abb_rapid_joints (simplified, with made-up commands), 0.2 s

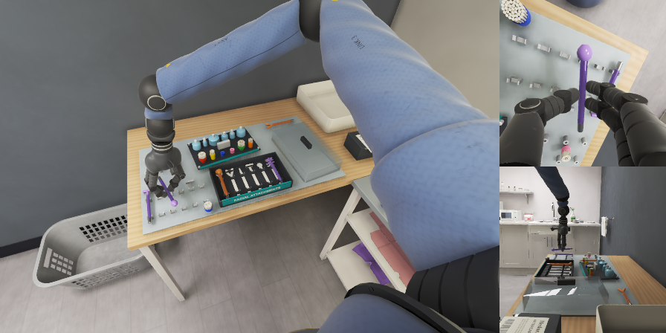R joints 100 20 -116 102 -56 8 69, 721 39 90, -4 19 -98, -22 96 19, 7, tips 0 -16 176, 15 13 178, -15 14 178. Torso joints 696. Camera 131 -34 752, 63 -26 -73, -38 -93 0
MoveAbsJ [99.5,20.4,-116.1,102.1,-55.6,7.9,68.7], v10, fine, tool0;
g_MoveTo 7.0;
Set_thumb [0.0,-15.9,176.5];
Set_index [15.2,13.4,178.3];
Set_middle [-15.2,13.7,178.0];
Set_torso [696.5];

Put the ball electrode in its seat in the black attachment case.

MoveAbsJ [102.9,21.4,-120.8,102.2,-55.1,12.9,46.9], v300, fine, tool0;
g_MoveTo 0.0;
Set_thumb [0.0,-9.5,174.2];
Set_index [15.2,7.8,176.2];
Set_middle [-15.2,9.1,176.1];
